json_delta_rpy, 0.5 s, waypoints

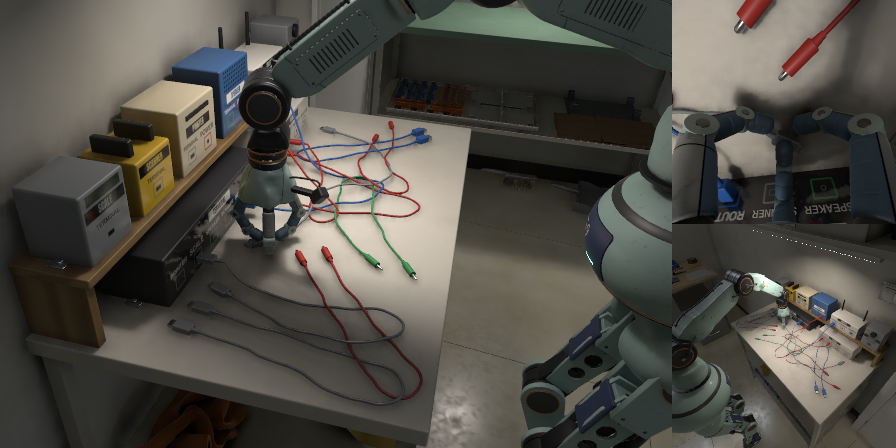R 612 158 9, 0 0 -100, 63 78 0, 22, tips 0 -19 133, 16 9 133, -16 9 132. Base. Camera 324 915 565, 19 -82 -54, -97 -25 4

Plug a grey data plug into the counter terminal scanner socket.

{"arm": {"position": {"x": -1.1, "y": -5.4, "z": 12.0}, "rotation": {"roll": 0.0, "pitch": 0.0, "yaw": 1.0}, "grip": 0.16, "thumb": {"thumb_x": 0.0, "thumb_y": 0.0, "thumb_z": 0.1}, "index": {"index_x": -0.2, "index_y": -0.3, "index_z": 0.1}, "middle": {"middle_x": -1.2, "middle_y": 0.2, "middle_z": 1.1}}}
